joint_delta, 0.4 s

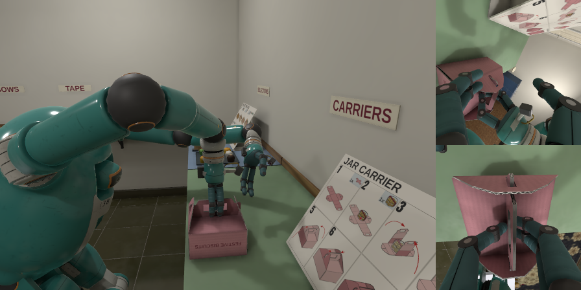R joints 133 59 -108 105 108 -72 154, 487 -146 95, 0 -8 -100, 3 -100 8, 5, tips 0 -10 144, 12 12 146, -12 11 146. L joints 96 26 -43 48 -62 73 -46, 614 -104 158, -16 -88 -46, 30 -48 82, 86, tips 0 51 145, 12 -50 147, -12 -53 146. Torso joints 411. Base. Camera 432 -804 471, 10 96 -26, 99 -10 -1

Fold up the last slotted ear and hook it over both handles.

R542512511488541458479554t500472502i500526501m500527501 L426661530749493476547499t500500500i500500500m500501500 B500500500
